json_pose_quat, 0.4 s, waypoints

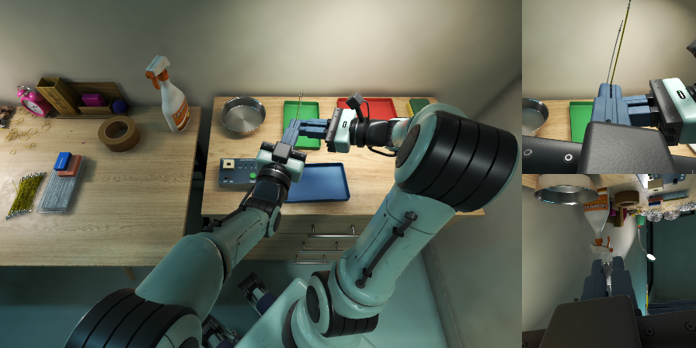R 233 -421 179, 87 36 -34, -42 90 -11, 10. L 222 -368 239, 42 -91 2, -91 -42 2, 0. Camera 4 -46 715, 34 -34 -88, -71 -71 0
{"right": {"position": [0.233, -0.421, 0.179], "rotation": [0.569, -0.209, 0.792, 0.078], "gripper": 0.010}, "left": {"position": [0.222, -0.368, 0.239], "rotation": [0.391, 0.594, -0.369, 0.598], "gripper": 0.000}}

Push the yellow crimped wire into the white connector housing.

{"right": {"rotation": [0.570, -0.212, 0.790, 0.075], "gripper": 0.006}, "left": {"position": [0.234, -0.398, 0.245], "rotation": [0.405, 0.562, -0.356, 0.627]}}
